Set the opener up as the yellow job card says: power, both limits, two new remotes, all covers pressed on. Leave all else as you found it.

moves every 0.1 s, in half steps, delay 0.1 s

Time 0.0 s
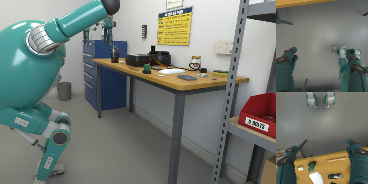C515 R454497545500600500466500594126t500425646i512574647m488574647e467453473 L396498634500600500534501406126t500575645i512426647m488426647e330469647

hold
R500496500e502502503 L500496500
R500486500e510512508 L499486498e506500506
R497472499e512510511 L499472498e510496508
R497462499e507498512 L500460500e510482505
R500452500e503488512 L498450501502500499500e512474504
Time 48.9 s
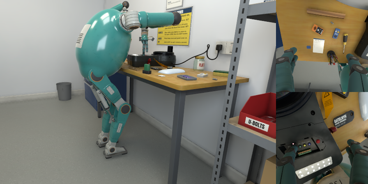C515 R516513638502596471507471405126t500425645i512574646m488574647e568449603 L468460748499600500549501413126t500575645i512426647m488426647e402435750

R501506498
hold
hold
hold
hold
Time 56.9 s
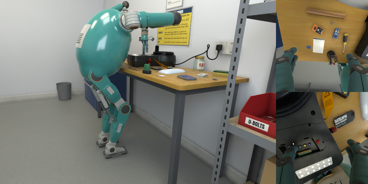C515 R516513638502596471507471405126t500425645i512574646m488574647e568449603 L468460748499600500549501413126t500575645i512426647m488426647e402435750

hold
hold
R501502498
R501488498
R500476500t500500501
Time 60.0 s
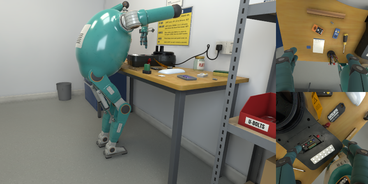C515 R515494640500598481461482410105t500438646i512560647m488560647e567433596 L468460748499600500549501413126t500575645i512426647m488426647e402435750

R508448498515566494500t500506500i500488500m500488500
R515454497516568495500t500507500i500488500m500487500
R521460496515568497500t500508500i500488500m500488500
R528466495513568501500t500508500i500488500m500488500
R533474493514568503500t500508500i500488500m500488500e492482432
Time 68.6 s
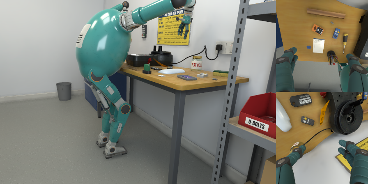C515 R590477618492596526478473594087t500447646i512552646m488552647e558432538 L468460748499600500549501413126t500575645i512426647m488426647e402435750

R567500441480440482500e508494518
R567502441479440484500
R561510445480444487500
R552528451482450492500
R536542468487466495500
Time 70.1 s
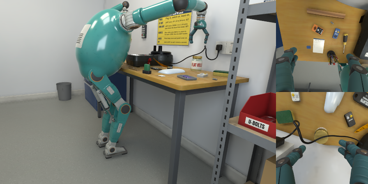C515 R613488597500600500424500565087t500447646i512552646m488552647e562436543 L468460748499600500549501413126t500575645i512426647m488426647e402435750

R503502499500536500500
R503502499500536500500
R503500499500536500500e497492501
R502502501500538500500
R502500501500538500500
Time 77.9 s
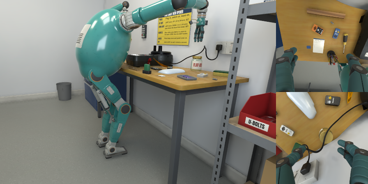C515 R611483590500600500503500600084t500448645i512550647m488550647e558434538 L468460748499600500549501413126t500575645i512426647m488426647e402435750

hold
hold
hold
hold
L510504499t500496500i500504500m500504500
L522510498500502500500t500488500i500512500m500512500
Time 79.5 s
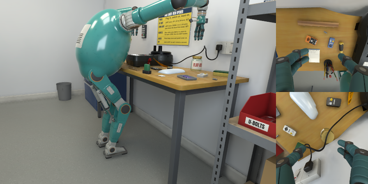C515 R611482589500600500503500600084t500448645i512550647m488550647e558434537 L495473748499600500542501409070t500550646i512462640m488462640e423427751

L539548499499506497500t500491492i500509493m500509493
L534552501501506498500t500491489i500503498m500503498
L527556501500506500500t500488488i500503500m500503500e525514505
L519558499500506500500t500490491i500502500m500502500e520514505
L512562500501506498500t500493497i500501500m500501500e511512504
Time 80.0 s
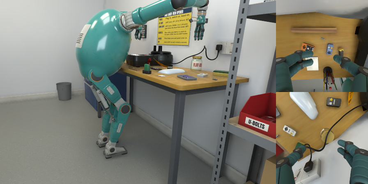C515 R611482589500600500503500600084t500448645i512550647m488550647e558434537 L504488748499600500537500407044t500533632i512472631m488472631e431428751

L507560499501506498500t500498503i500506498m500506498
L503564499500504500500t500506503i500501500m500501500
L500564500500504500500t500498498
L500562500498506499500
L500562500499506497500
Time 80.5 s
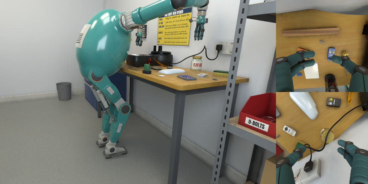C515 R611482589500600500503500600084t500448645i512550647m488550647e558434537 L506505748499600500532500405039t500530631i512475631m488475631e434431752

L500562500501504498500t500498499
L500562500500504500500
L500562500500506500500
L500562500
L499558502500504500500e523502497
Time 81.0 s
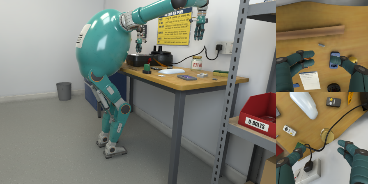C515 R611482589500600500503500600084t500448645i512550647m488550647e558434537 L506522748500600500527500404036t500527629i512474631m488474631e438435753

L499552502e526498494
L502538501501500498500
L500528500
L500516500
hold
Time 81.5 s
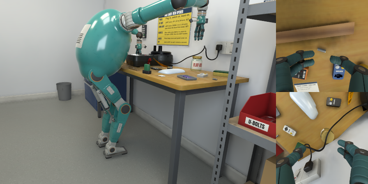C515 R611482589500600500503500600084t500448645i512550647m488550647e558434537 L506533748500600500526500403036t500527629i512474631m488474631e443435752

hold
hold
L496520500
L490540501
L492544502
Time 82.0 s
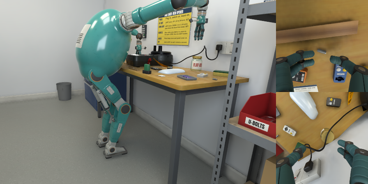C515 R611482589500600500503500600084t500448645i512550647m488550647e558434537 L505537748500600500526500403036t500527629i512474631m488474631e443436752

L495540502
L497530501
L498520499
hold
hold
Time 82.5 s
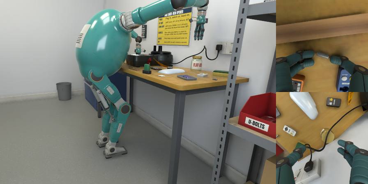C515 R611482589500600500503500600084t500448645i512550647m488550647e558434537 L504543748500600500526500403036t500527629i512474630m488474629e446439752

Li500499501
Lt500500502m500499502
Lt500497501i500503501m500503501
L499508502t500496501
L499504502t500499500i500501500m500501500
L499502502t500498500i500502500m500501500
Lm500501500
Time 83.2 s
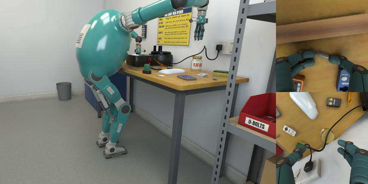C515 R611482589500600500503500600084t500448645i512550647m488550647e558434537 L504543748500600500526500403030t500524628i512477630m488476629e446439752

Lt500498500
Li500501500m500502500
Lt500498500i500501500
hold
Lt500498500i500502500m500502500
L500500500t500498500
Li500502500m500502500
L502502501t500498500i500502500m500502500
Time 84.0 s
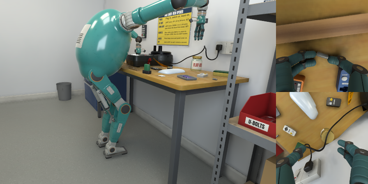C515 R611482589500600500503500600084t500448645i512550647m488550647e558434537 L504543748500600500526500403025t500521628i512479629m488479629e446439752

hold
Lt500498500i500503500
Lm500501500
Lt500498500
Lm500501500
L500500500t500497499m500501500
L500494500i500503499
R500500500 L500484500500502500500
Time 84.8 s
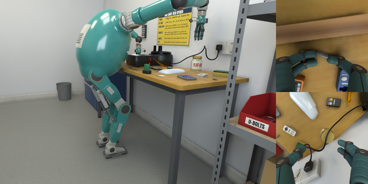C515 R611482589500600500503500600084t500448645i512550647m488550647e558434537 L504543748500600500526500403022t500520629i512479630m488482629e446439752

L500464500500512500500i500504499m500501500
L498444499499526502500
L497424494500546500500
L494408490500564500500t500497499
L492400489501572503500
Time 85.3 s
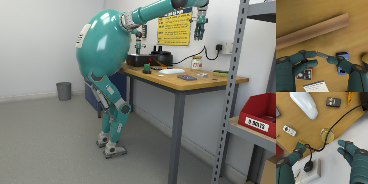C515 R611482589500600500503500600084t500448645i512550647m488550647e558434537 L504526747500600500493500400021t500520629i512479630m488483629e438433752

L492402489501572503500
L492402486499572502500
L492402486500574500500e469490499
L492402489500574500500e476492498
L492400489499574502500
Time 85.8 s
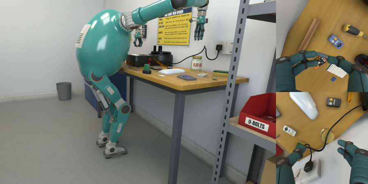C515 R611482589500600500503500600084t500448645i512550647m488550647e558434537 L501498744501600500431501428021t500519629i512479630m488483629e428428751

L492402486501572503500
L490408485502572501500
L486442476500574500500
L479488468499574502500
L482542471499574502500
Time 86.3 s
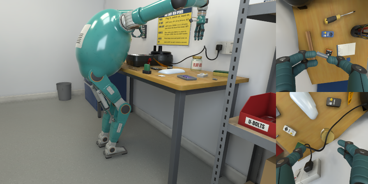C515 R611482589500600500503500600084t500448645i512550647m488550647e558434537 L498481738500600500401500489021t500519629i512479630m488483629e424426750

L489582482500572500500
L492600489500572500500
L492600489500572500500e507522508
L492600486500574500500e511522509
L492600486500572500500e517520507
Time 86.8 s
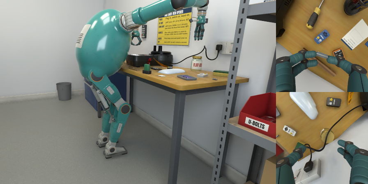C515 R611482589500600500503500600084t500448645i512550647m488550647e558434537 L495503734500600500412500548021t500519629i512479630m488483629e424429752

L491600488500566500500
L492598489500556500500
L494582490500534500500e532504500
L493564492e528504500
L496536495i500505498m500501500
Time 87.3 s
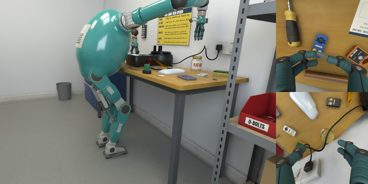C515 R611482589500600500503500600084t500448645i512550647m488550647e558434537 L493529731500600500445500583021t500519629i512479630m488483629e433434753

hold
L500500500
hold
hold
hold
L490512494
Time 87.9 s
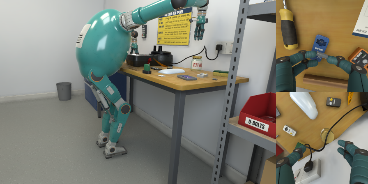C515 R611482589500600500503500600084t500448645i512550647m488550647e558434537 L493531730500600500444500583021t500519629i512480630m488484629e433434753

L479524488
L479530488
L485530489e513498498
L492526493e515494497
L497516498t500498499i500504499
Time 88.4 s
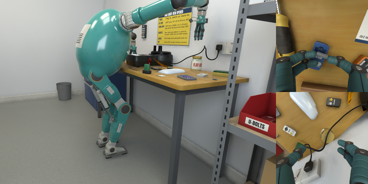C515 R611482589500600500503500600084t500448645i512550647m488550647e558434537 L489538728500600500444500583021t500519629i512480630m488484629e435434753

L500508500t500499500i500501500
Lt500501500i500499500m500499500
Lt500502500i500498500m500498500
Lt500504500i500496500m500496500
Lt500505500i500495500m500495500
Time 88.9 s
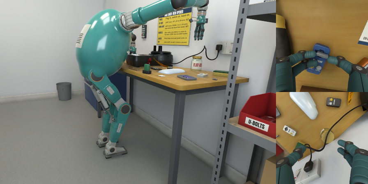C515 R611482589500600500503500600084t500448645i512550647m488550647e558434537 L489539728500600500444500583024t500521629i512478630m488483629e436435753

hold
hold
Li500498500
hold
hold
L500490500
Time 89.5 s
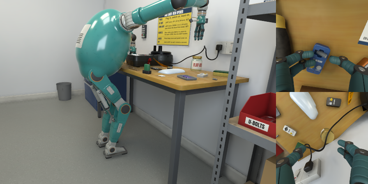C515 R611482589500600500503500600084t500448645i512550647m488550647e558434537 L489539728500600500444500583033t500526629i512473630m488478629e436435753

L498478499t500504500i500496500m500495501
L498472499t500509504i500488509m500486508
L500472500t500513511i500484516m500480517
L502472501t500516516
L500474500m500491509
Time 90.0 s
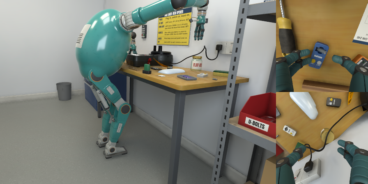C515 R611482589500600500503500600084t500448645i512550647m488550647e558434537 L489532728500600500444500583063t500539639i512457644m488459644e432433753

L500484500m500497503
Li500500501
hold
Lt500500499
L500496500500496500500
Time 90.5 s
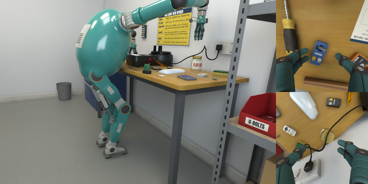C515 R611482589500600500503500600084t500448645i512550647m488550647e558434537 L489530728500600500444500583072t500545646i512456647m488456647e430432753

L501474503501482498500
L503448506500466496500
L507420508501448494500
L509400509499436493500
L509394512499430490500
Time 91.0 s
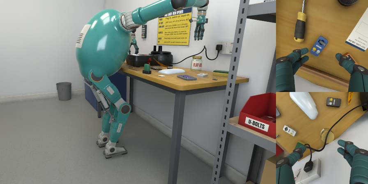C515 R611482589500600500503500600084t500448645i512550647m488550647e558434537 L490517729504600501422502562072t500545646i512456647m488456647e424431752

L510406515499428490500
L514476517496430491500
L518552521496430491500
L516596520494430490500e522510506
L512604516494434490500e528514507
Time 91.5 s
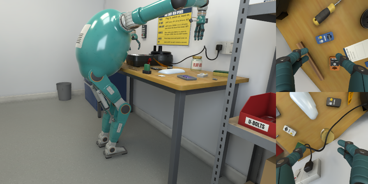C515 R611482589500600500503500600084t500448645i512550647m488550647e558434537 L494513734512599503401512494072t500545646i512456647m488456647e419431752

L506592510495454493500
L505568507498478495500
L503536504499492497500
hold
L500500500
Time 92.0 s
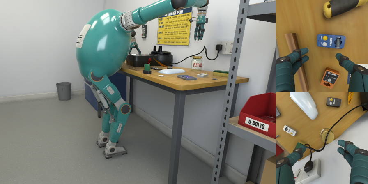C515 R611482589500600500503500600084t500448645i512550647m488550647e558434537 L495528736515599504405515471072t500545646i512456647m488456647e425433753

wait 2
L501506498
L500514496
L499522497
L500524500
L503514495
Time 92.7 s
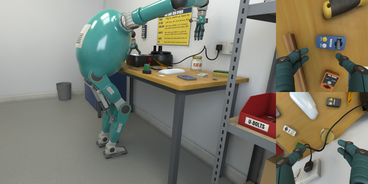C515 R611482589500600500503500600084t500448645i512550647m488550647e558434537 L495532735515599504405515471072t500545646i512456647m488456647e428433753

L504504489
L504500484
L504500484
L503500490
L501498498
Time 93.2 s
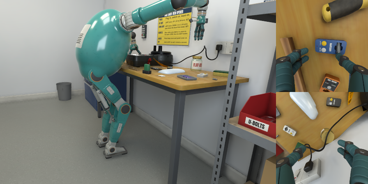C515 R611482589500600500503500600084t500448645i512550647m488550647e558434537 L496533732515599504405515472072t500545646i512456647m488456647e431432753

L500490500
L502482497
L507486488
L512496482
L510500487
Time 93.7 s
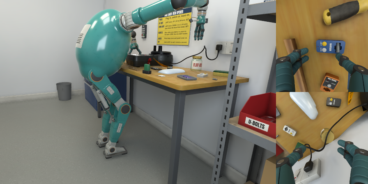C515 R611482589500600500503500600084t500448645i512550647m488550647e558434537 L497530730515599504405515471072t500545646i512456647m488456647e432431752

L503500495
L498500499501500498500
hold
L500500500
hold
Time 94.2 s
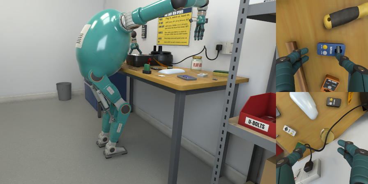C515 R611482589500600500503500600084t500448645i512550647m488550647e558434537 L498530729515599505405516472072t500545646i512456647m488456647e432431752

L503500499
L503502499499500502500
L503510499
L503518502e513508501
L503522502e512510502
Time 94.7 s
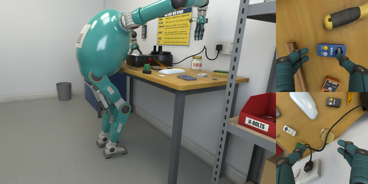C515 R611482589500600500503500600084t500448645i512550647m488550647e558434537 L499532729515599504405515471072t500545645i512456647m488456647e435432752

L503526504e519510499
L505524503e516508500
L505524503
L503524504501500498500
Lt500498501
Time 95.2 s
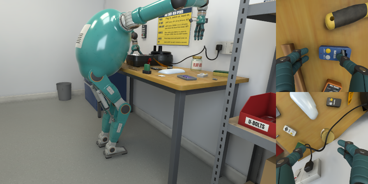C515 R611482589500600500503500600084t500448645i512550647m488550647e558434537 L500535729512599504405512472073t500547644i512456647m488456647e438432752

L501522503t500497501
Lt500497502
hold
Lt500497502
L500518504t500497502
L496502503
L492486502t500497502
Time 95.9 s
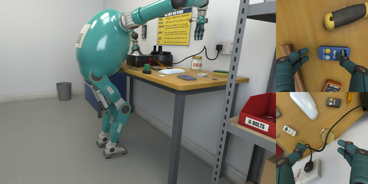C515 R611482589500600500503500600084t500448645i512550647m488550647e558434537 L499535729511599503405511472073t500546645i512456647m488456647e439432752

L495476502
L497476501
L500484500t500501499
Lt500502499
L500500500
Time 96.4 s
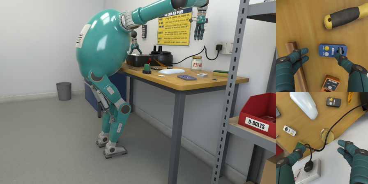C515 R611482589500600500503500600084t500448645i512550647m488550647e558434537 L498530729514599504405515472070t500543646i512456647m488456647e433431752

hold
hold
L491502500
L485504498501500498500
L489512499
L497518501
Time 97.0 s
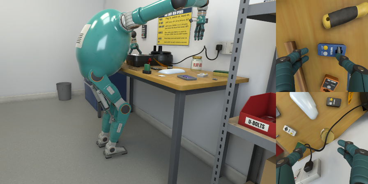C515 R611482589500600500503500600084t500448645i512550647m488550647e558434537 L497530729515599505405516472072t500545646i512456647m488456647e432432752

L503522502
L505522503
L505526503
L507530504
L505530503
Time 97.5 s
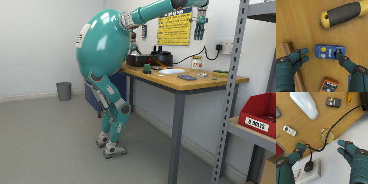C515 R611482589500600500503500600084t500448645i512550647m488550647e558434537 L497534729514599505405515472073t500546645i512456647m488456647e435432752

hold
hold
hold
L499508502t500498503
L495490502
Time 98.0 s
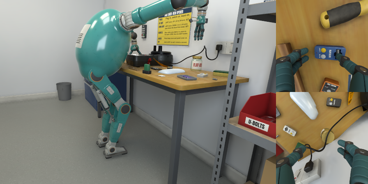C515 R611482589500600500503500600084t500448645i512550647m488550647e558434537 L497534729511599504405512472072t500545644i512456647m488456647e436432752

L496468503
L497448501
L498446499t500501499
L500456500
L502476501
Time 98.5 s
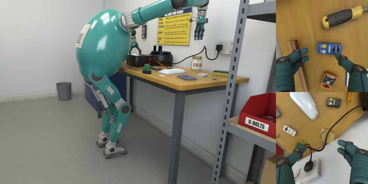C515 R611482589500600500503500600084t500448645i512550647m488550647e558434537 L496525729515599505405516472071t500544647i512456647m488456647e428431752

L500494500
hold
hold
L503514504
L503528506e511512504
L503534506e517510503
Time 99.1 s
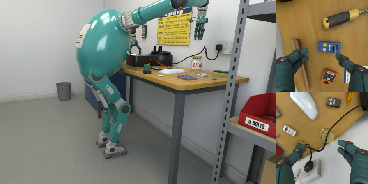C515 R611482589500600500503500600084t500448645i512550647m488550647e558434537 L497524730515599505405516472072t500545646i512456647m488456647e428431752

L503534506e518504501
L504528505498500499500e516504500
L502522501e511506501
L500518500
L500514500
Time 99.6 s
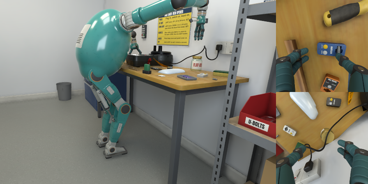C515 R611482589500600500503500600084t500448645i512550647m488550647e558434537 L497531731515599504405516472072t500545646i512456647m488456647e431432753

L502508501
hold
L499506502500500500500
hold
hold
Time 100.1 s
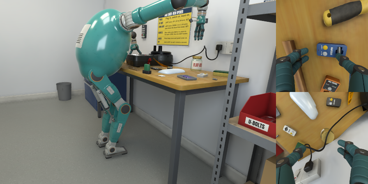C515 R611482589500600500503500600084t500448645i512550647m488550647e558434537 L497532731515599504405515472072t500545645i512456647m488456647e432432753

L500508500
L502510501
L502512501
L502512501
hold
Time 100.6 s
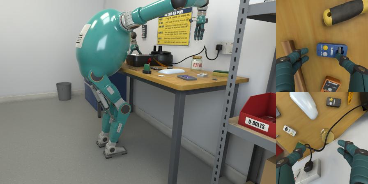C515 R611482589500600500503500600084t500448645i512550647m488550647e558434537 L498533731514599504405515472072t500546645i512456647m488456647e434432752

Lt500499500
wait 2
L503506499
L503508499
L503510499
L503512499
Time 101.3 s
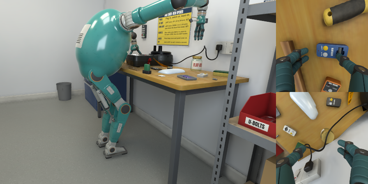C515 R611482589500600500503500600084t500448645i512550647m488550647e558434537 L498534731514599504405515472073t500546645i512456647m488456647e434433752

Lt500498501
hold
hold
L502496501
L500480500
